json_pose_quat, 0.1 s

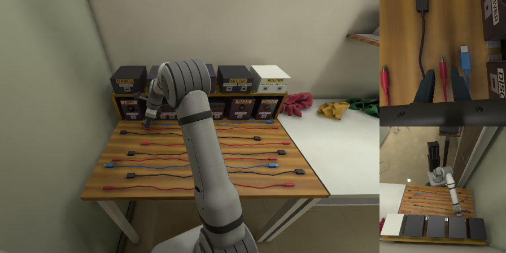R 678 95 821, 13 34 -93, 93 -36 0, 24. Base. Head -21 41. Camera 2 120 1359, 70 -27 -66, -36 -93 0
{"arm": {"position": [0.678, 0.095, 0.821], "rotation": [0.106, -0.810, -0.556, -0.154], "gripper": 0.024}, "base": [0.000, 0.000, 0.000], "head": [-0.371, 0.715]}

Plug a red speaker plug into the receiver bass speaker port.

{"arm": {"position": [0.680, 0.098, 0.804]}}
